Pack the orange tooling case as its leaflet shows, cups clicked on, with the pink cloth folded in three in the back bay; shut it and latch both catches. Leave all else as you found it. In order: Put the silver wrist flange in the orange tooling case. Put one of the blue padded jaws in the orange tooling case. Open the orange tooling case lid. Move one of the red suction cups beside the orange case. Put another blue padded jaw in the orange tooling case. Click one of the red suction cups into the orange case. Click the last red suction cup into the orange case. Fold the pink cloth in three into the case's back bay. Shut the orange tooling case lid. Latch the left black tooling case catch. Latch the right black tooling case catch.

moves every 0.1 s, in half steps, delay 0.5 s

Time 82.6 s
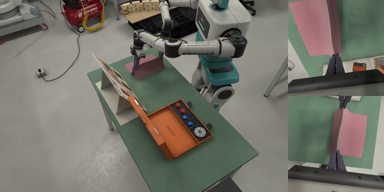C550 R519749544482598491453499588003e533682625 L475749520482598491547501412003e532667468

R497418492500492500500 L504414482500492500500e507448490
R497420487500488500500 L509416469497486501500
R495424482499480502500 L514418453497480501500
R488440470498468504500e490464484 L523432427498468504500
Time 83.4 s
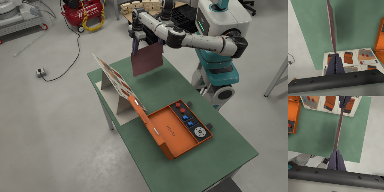C550 R519711541482598489446499584003e528666621 L477710515482598489554500416003e534647463

R478506436508454511500 L551512393507452508500e545502395
R476496430510456512500 L550508395511454510500e556504396
R474490427511456514500 L549504401513456511500e565506400
R468488424507454517500 L548500403509454513500e568508413
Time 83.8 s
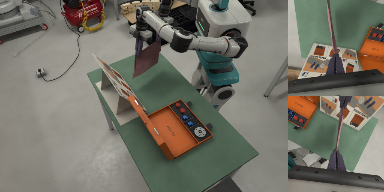C550 R515704531482597482422497562003e525661616 L484701493482597482578503438003e538640445

R465488422505454516500 L546498407505452513500e568508426
R466488429504460515500 L540498424504458511500e559506444
R473490442501468512500 L531498442502468510500
R485496468501482507500 L518500469500482504500
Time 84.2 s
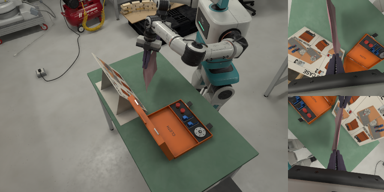C550 R510705519482597482407489534003e520661603 L494702472481596482593512466003e548639421

R495500491500494504500 L504500491500494500500
hold
hold
hold
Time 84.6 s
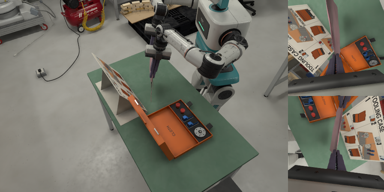C550 R502702500477595481403476497003e518657587 L504702451476595480597525503003e563641404

hold
B500500506
B501500518
B503500534
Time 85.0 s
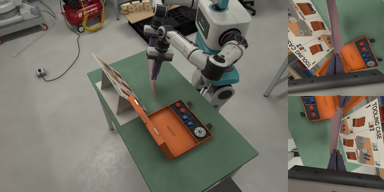C550 R501702498475595480404473492003e517657584 L506702448476595479596526508003e566642401

L502502496 B505500548
R499500497 B506500558
R501500498 L501500498500498500500 B506500565
B506501567
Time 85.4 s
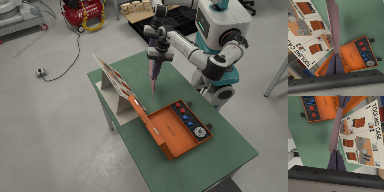C550 R501702497476595479404473492003e517657584 L506702448476595478596526509003e567642401

B506501565
B506500558
B505500548
B503500535
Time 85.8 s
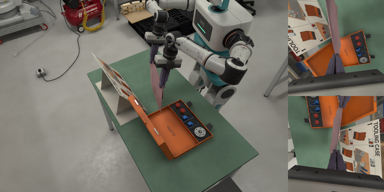C550 R505702478479595475407473476003e508657569 L518702430480595475593526524003e583642395

L499500502 B502500519
R499498502
L496500503
hold
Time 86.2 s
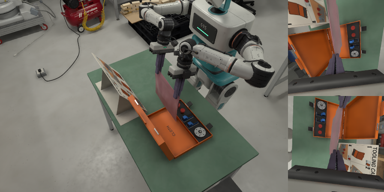C550 R513702457484595472413473458003e498657546 L535702412485595472587526543003e606642391

hold
hold
hold
hold
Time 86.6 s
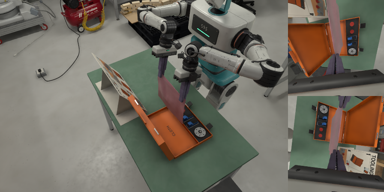C550 R516702452486595471415473454003e496657538 L540702409487595471584526547003e614642390

hold
hold
hold
hold
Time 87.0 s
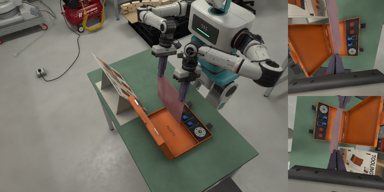C550 R516702452486595471415473454003e496657538 L540702409487595471584526547003e613642391

hold
hold
hold
hold
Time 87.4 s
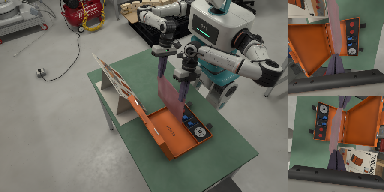C550 R516702452486595471415473454003e496657538 L540702409487595471584526547003e613642391

R512500484 L513500482
R527500464500498500500 L528498462
R536498449 L536498449
R540498442 L540498442
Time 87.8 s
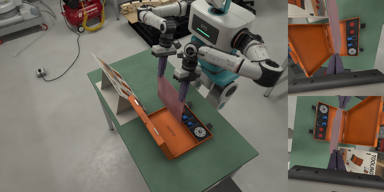C550 R516702452486595471415473454003e496657538 L540702409487595471584526547003e613642391

R541500440498498499500 L543500441
R539502443 L542504443
R530512457 L532514458
R520522472500500500500 L520520474
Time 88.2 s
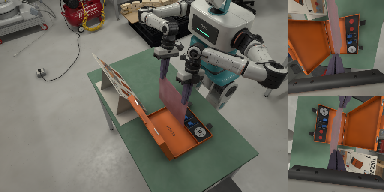C550 R518702449486595471415474454003e497656534 L542702405487595471584526547003e618643389

R508516488 L508514488
L502506496
hold
R500500500
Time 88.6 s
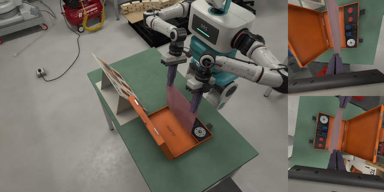C550 R527702436487595471416474453003e505655522 L552702392487595471584526547003e631648387

hold
hold
hold
hold
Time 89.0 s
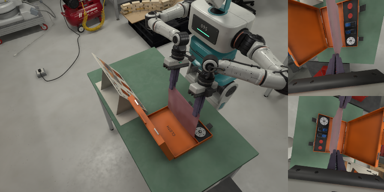C550 R530705432487595471416474453003e508656518 L554705388487595471584526547003e635650387

hold
hold
R499520502 L500520500
R499542502 L500540500e503506499
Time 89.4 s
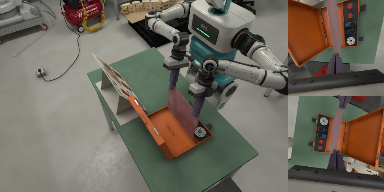C550 R530705432487595471416474453003e508656518 L554705388487595471584526547003e635650387

R498552499 L498550499501498498500
R496552498 L496552498
R486548493 L487550491
R474544485 L474544485
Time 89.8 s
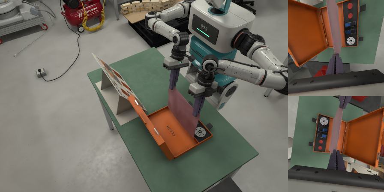C550 R530705432487595471416474453003e508656518 L554705388487595471584526547003e635650387

R465542480 L467540481
R463540480 L466540479
R465538480498500499500 L464538478
R465538480 L463538480
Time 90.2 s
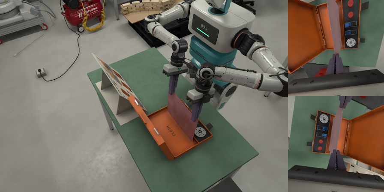C550 R529717432487595471416474453003e507661519 L553717388488595471584525548003e634652387

R461538479 L463538480e470506501
R463540480 L464540478e465506503
R463538480 L464540478
R465540480 L465540480
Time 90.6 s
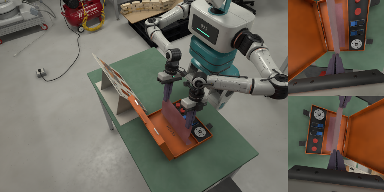C550 R522725428487595471416474453003e507666518 L547725384488595471584525548003e628655386

R470542483 L470540483
R481542488 L481542488
R505538503 L507538504
R530534517 L531532518
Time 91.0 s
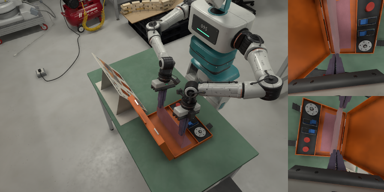C550 R513735423488595471416475453003e508671517 L538735379488595471584525548003e620657386

R539532524 L539530524
R540532522 L540534522
R535534520 L535536520
R530532517 L528534516
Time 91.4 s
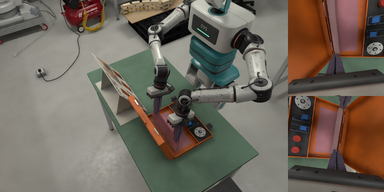C550 R508744420488595471415475453003e511675514 L532744376488595471584525548003e613660387

R526534515 L526534515e514506498
R522534513 L524534514e514504498
R521534512 L521532512e507506499
R519530512e501510503 L519530512e507510499
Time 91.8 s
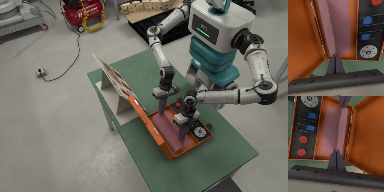C550 R517752424487595470416474453003e510679517 L541752381488595471584526547003e619663386

R510516507e503512504 L511516505
R504504502
R500502500 L500500500
hold
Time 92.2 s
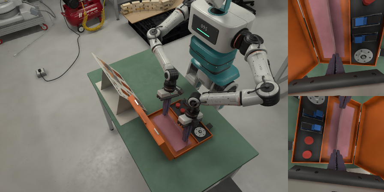C550 R522759428487595470416474453003e510683519 L547759384488595471584526547003e622665386

hold
R500498500500500500517 L500500500500500500517
hold
R500500500
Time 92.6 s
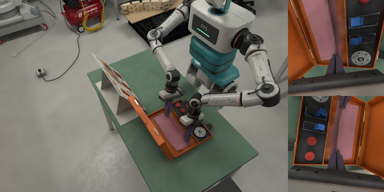C550 R524763429487595470416474453003e510686519 L549762385488595471584526547003e623667386

hold
hold
hold
R502496501 L500496500
R504478502 L502478501
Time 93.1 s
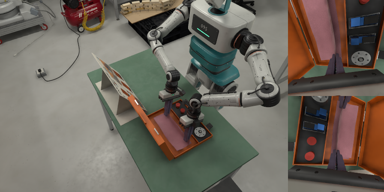C550 R524762429487595470416474453003e510686519 L549762385488595471584525547003e623667386

R505458503 L504458504
R506448505 L506446505
R503444508500500500530 L505442503500498500540
R489448530 L495432502502492501540
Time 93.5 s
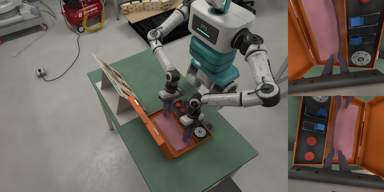C550 R524762429487595470416474453020e510686519 L549762385488595471584525548020e623667386

R472454557 L484420501504484504540
R454468584498500499500 L462412501508470511540
R447484599 L443408498510456516540e464464505
R444492600500500500500 L429408499513448518540
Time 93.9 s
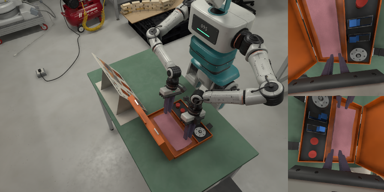C550 R525754429487595470416474453020e508682520 L550754386487595471584526548020e626664386

R446494591504498502500 L423410498515444519529
R452496570 L422412499517442520500
R459498547504502497500 L424412500517442520500
R477500524 L422412499517442520500
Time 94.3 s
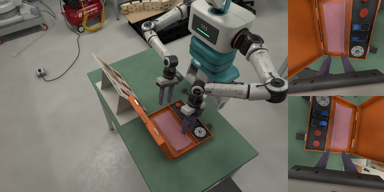C550 R520744441487594469416473453050e500677532 L545737386487595473576528559052e626659386

L419414498518442518500e435464528
L416418490518444518500e429464534
L414422484515444519500e426470541
L415432482513446518500e422476549
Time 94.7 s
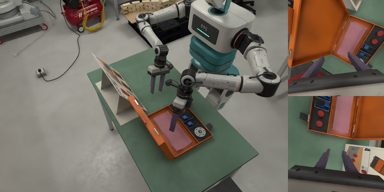C550 R508743461487594469416473453050e492676552 L529716386484596478539527588100e614652388

L417446479513450515500e420482558
L434478481509460513500
L455510487506474510500
L478516489502486505500
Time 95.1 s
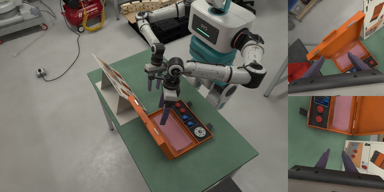C550 R505743464488595470415474453050e492675556 L511697386479596484493515599100e599645394

R500500500 L492506494
hold
hold
hold
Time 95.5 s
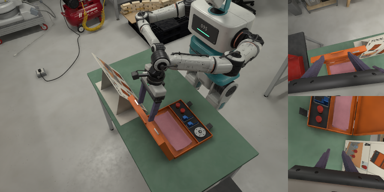C550 R505743464487595471415474453050e492675555 L495686383475596486459503591100e582641406

L500514500499502502490
L499528502
L499534502
L501532503
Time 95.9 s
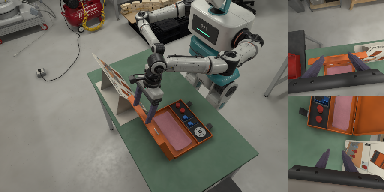C550 R505743464488595471415474453050e492675555 L491688381474595485451500587100e579642408

L501530503
L502526501
L502516501
L500504500
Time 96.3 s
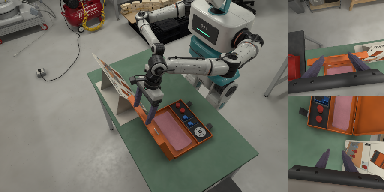C550 R505743464488595471415474453050e492675556 L490691381473595485451500587097e581644406

hold
L500500500500500500477
hold
L500500500
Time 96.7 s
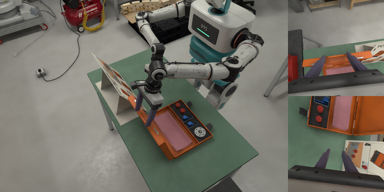C550 R505743464488595471415474453050e492675556 L491697382473595485451500587090e582647404

hold
hold
hold
L522494511501500498490
L546486525502500496490e545484473
